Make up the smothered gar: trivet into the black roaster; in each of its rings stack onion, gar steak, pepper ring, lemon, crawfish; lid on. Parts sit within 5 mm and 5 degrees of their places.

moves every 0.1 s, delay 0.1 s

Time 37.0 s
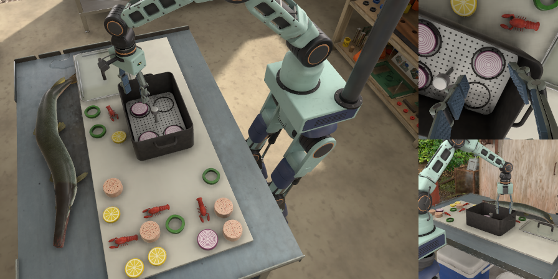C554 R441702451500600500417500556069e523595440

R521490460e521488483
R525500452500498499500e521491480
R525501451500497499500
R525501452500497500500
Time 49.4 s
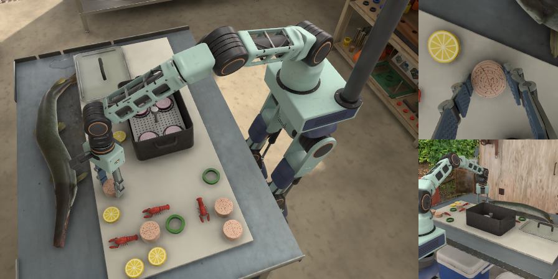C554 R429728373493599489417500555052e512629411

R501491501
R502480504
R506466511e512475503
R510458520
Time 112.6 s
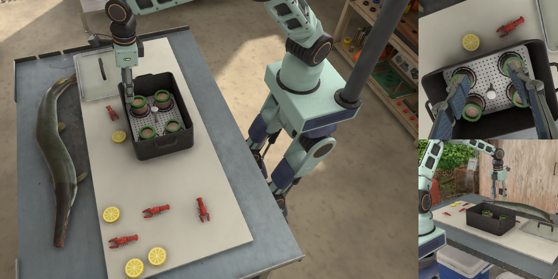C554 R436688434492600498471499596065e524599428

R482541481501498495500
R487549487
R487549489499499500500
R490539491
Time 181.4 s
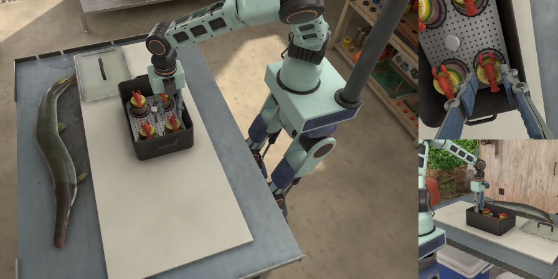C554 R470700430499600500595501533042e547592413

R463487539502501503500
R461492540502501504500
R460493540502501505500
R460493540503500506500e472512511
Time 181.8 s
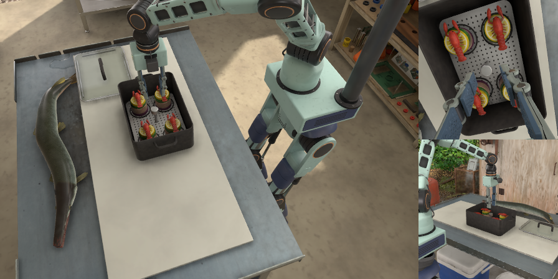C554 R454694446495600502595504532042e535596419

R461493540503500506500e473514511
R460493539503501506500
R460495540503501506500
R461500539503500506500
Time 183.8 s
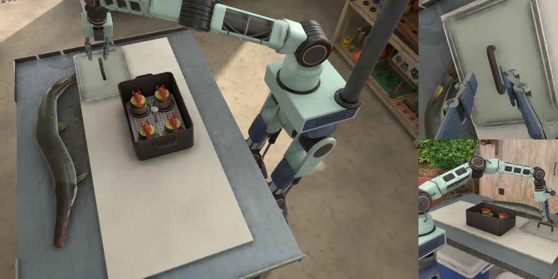C554 R398710503474596514593520532042e495632455

R501514502
R501521502500499500500
R500524501
R500523500
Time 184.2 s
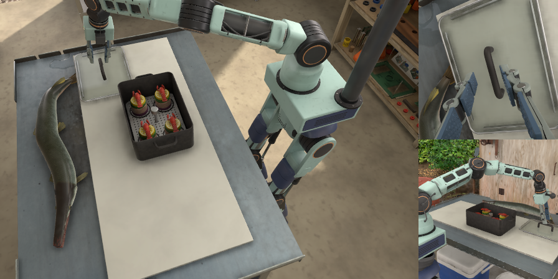C554 R398716504474596514592520533042e494635455

R500517500
R500509500500500500460
R500504500500500500460
R500502500500500500460
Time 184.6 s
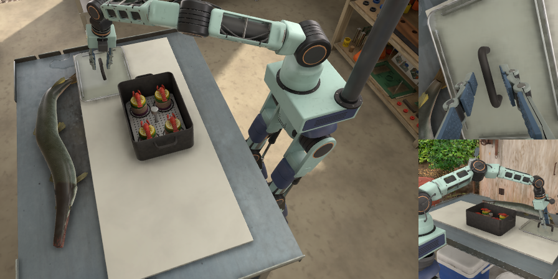C554 R398722504474596514592520533036e493637455

hold
hold
hold
hold
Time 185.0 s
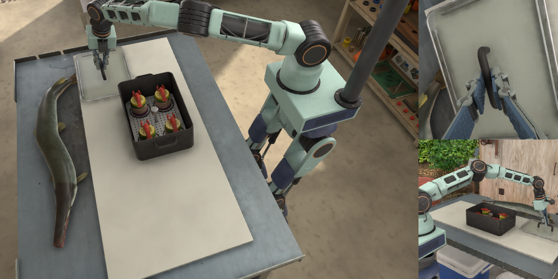C554 R398723504474596514592520533012e493637455

hold
R501490499
R501478499
R499460500
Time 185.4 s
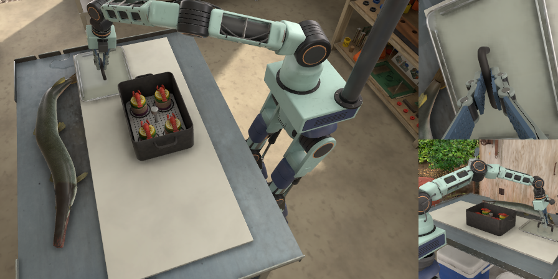C554 R398721504475596514592520533012e494636455

R500446501
R501442501
R501443499
R505446495e508481498
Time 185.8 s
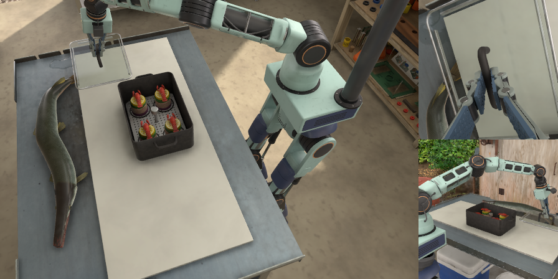C554 R398700504475596514592520533012e496627458

R510450489
R521464477
R531480467
R537492460
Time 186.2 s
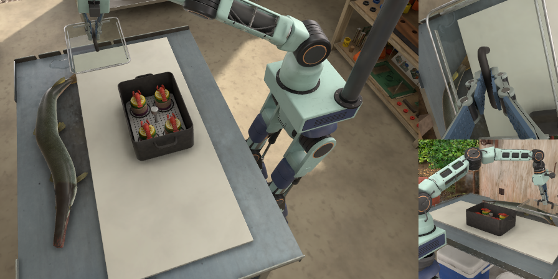C554 R404683497474595514592521533012e504614446

R537496461
R537499461e532477464
R537499461e533479466
R537498460e535480470
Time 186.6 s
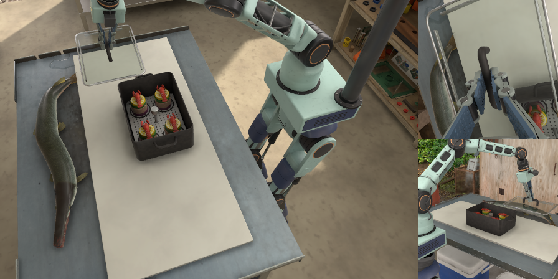C554 R420682480473595514592521533012e519603430

R537498461e536481474
R537499461e537483477
R537498461e538485480
R536498461e538487482
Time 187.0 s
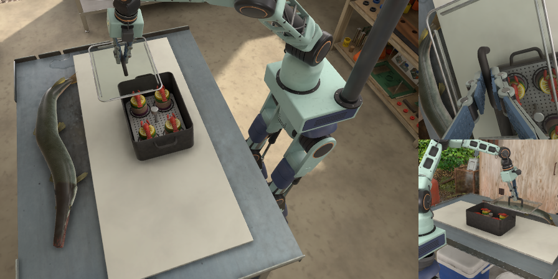C554 R435682463473595515592521533012e536595419

R536498461499500499500e538488484
R536498461
R535499464
R527504472
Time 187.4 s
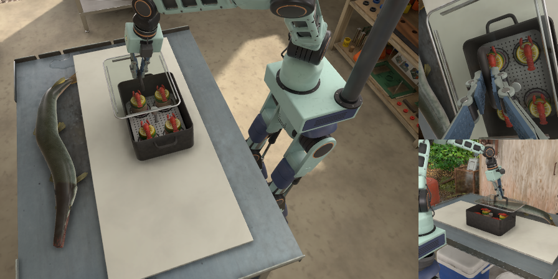C554 R451682447474595514592521533012e553590412

R518508481
R508506491
hold
hold
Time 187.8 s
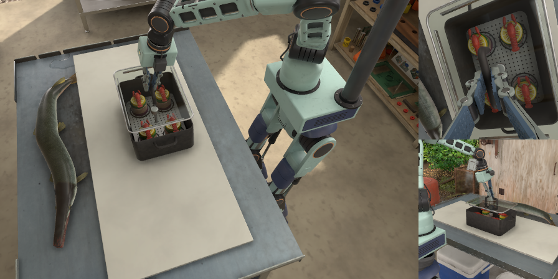C554 R457685440474595514592520533012e557590411

R501504501500500499500
R502510501499500498500
R501515501499500498500
R501516501499500498500
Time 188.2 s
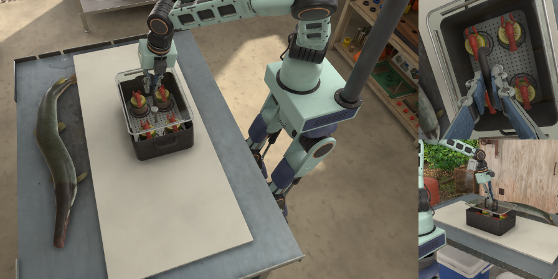C554 R457689440476596513593519532012e554591411

R501512500
R500505500
R499500501
R498499501
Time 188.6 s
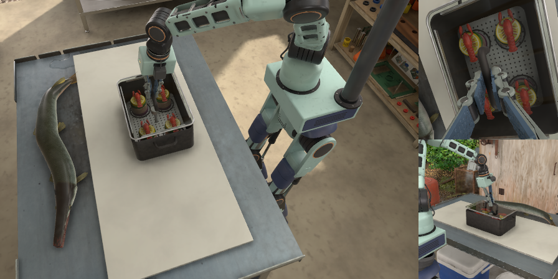C554 R457694440478597513593517532012e552593410

R499501501500500501500
R501503501501500503500
R503503501502500503500
R503505501502500502525
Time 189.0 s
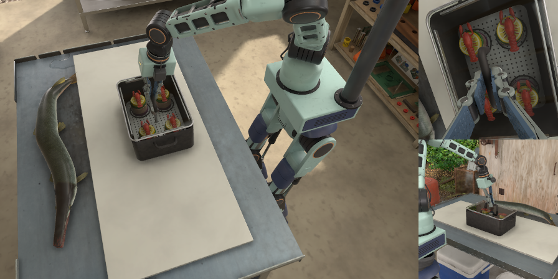C554 R457696440475596513593520532012e552593409

R501504501
hold
hold
hold
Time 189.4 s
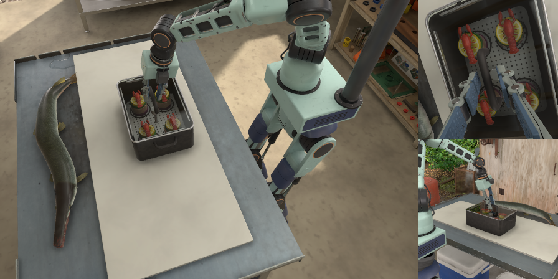C554 R457697440474595514592520533037e553593409

hold
R500490500e504499499
R500478500499500499540e507496502
R503466500497500495540
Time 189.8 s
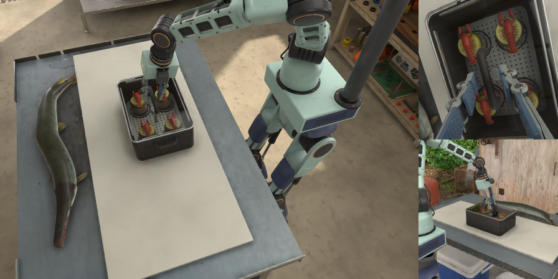C554 R457694440474596514592520533037e554592409

R507458501495501491540
R516457503493502488537
R527462505493501488500
R537470506494501489500
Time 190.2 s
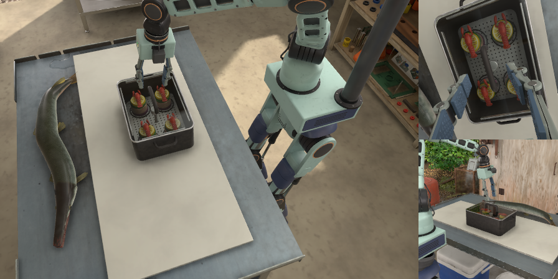C554 R462677441487599507595510530076e556586418

R542478507495501490500
R537485506496500492500e518488516
R527490504498500495500
R514496502499500497500
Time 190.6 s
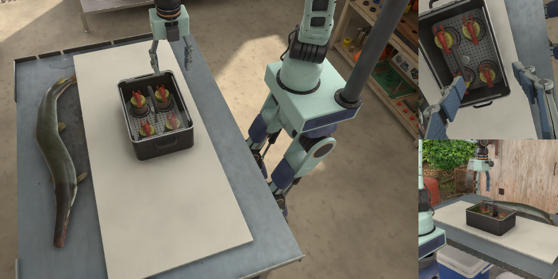C554 R478668444498600500596502529080e564580425

hold
hold
hold
hold
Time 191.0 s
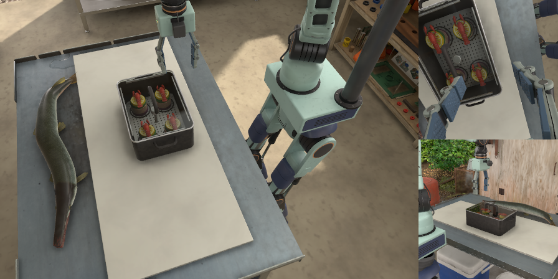C554 R480668444500600500596500529080e564580426

hold
hold
hold
hold
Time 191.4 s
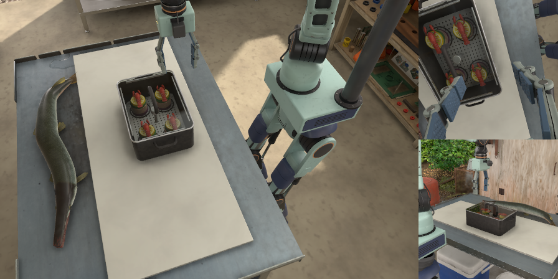C554 R480668444500600500596500529080e564580426

hold
hold
hold
hold
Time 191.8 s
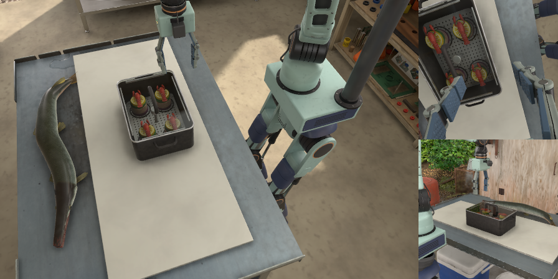C554 R480668444500600500596500529080e564580426

hold
hold
hold
hold
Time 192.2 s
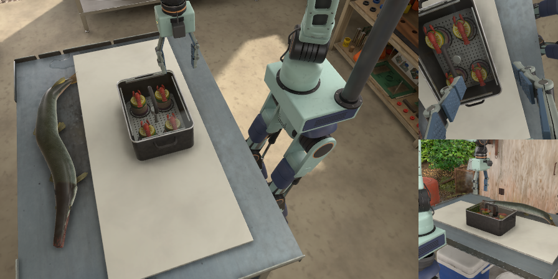C554 R480668444500600500596500529080e564580426

done
